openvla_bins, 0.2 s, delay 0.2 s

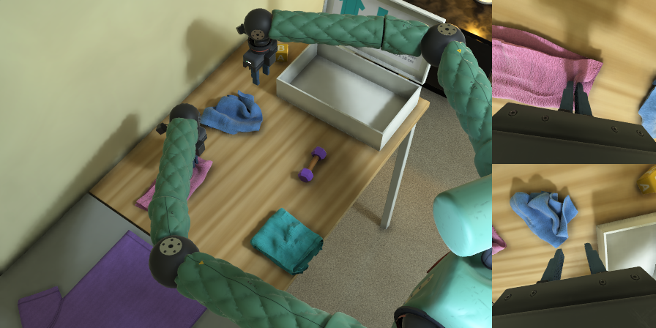R 46 -268 2039, 4 58 81, 60 -66 44, 41. L -161 -6 2034, 4 57 82, 54 -70 46, 5. Base. Camera 1670, -4 -58 -81

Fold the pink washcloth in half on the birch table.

128 128 128 128 128 128 94 130 125 130 128 128 128 63 128 128 128
